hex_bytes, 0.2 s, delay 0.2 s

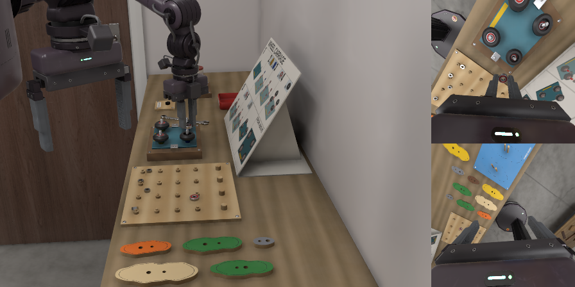R -187 259 661, 0 100 0, -77 0 -64, 110. L -84 472 1247, 0 100 0, 78 0 62, 21. Base. Camera 571, -1 39 92, 100 2 0

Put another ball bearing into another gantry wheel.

7FD7FD7FF80080080000086F843865800800800DEB800800800
